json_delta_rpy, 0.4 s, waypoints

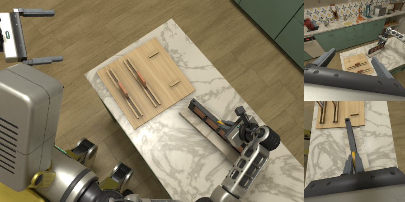R 495 -394 134, 12 54 -83, 98 -21 0, 7. L 346 124 504, 72 -57 -40, -69 -66 -29, 110. Base. Camera 168 -296 1117, 26 17 -95, 54 -84 -1

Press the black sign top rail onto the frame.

{"right": {"position": {"x": 0.0, "y": 0.8, "z": -0.2}, "rotation": {"roll": -0.3, "pitch": 0.4, "yaw": 0.0}, "grip": 0.39}, "left": {"position": {"x": -0.1, "y": 0.4, "z": -0.2}}}
